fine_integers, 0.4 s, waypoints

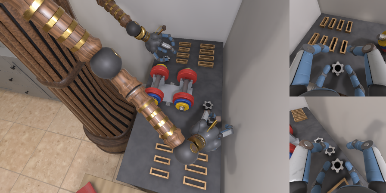R 762 -197 875, 46 68 -57, 36 -73 -58, 84, tips 0 -52 179, 52 0 178, 0 52 179, -52 0 179. L 460 275 875, 72 20 -67, 65 -55 53, 84, tips 0 52 179, 51 0 179, 0 -52 179, -52 0 179. Base. Camera 583 -547 1621, -21 50 -84, 96 26 -9
76246,-19677,87523,-22787,-2133,-7597,8391,0,-5168,17868,5169,44,17847,-37,5183,17904,-5172,10,17885,45983,27480,87547,23187,13673,11597,8388,0,5170,17922,5108,30,17865,22,-5178,17857,-5162,-22,17860,0,0,0

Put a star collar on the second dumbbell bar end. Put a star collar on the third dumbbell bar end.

76218,-19532,84503,-22821,-2159,-7590,8358,0,-5136,17878,5203,45,17856,-38,5172,17910,-5155,10,17847,46044,27500,84427,23190,13673,11592,8443,0,5173,17974,5148,30,17875,23,-5218,17866,-5128,-23,17869,-2,-6,-1
